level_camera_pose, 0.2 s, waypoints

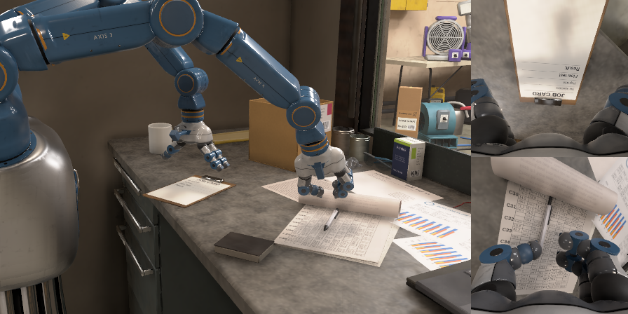R 210 377 1080, 33 90 28, 94 -28 -21, 19, tips 0 -21 106, 15 20 108, -15 20 108. L -110 387 1325, 1 100 -1, -88 1 48, 115, tips 0 92 100, 15 -88 106, -15 -88 106. Camera 464, 0 27 96, 100 -1 0
R553594520533590528594472479019t500500500i500500500m500500500 L472597581501600499412501548115t500500500i500500500m500500500

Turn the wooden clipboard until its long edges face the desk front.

R554600521535589529592474471021t500498502i500501502m500501502 L473603581501600499418502557115i500497497m500497497
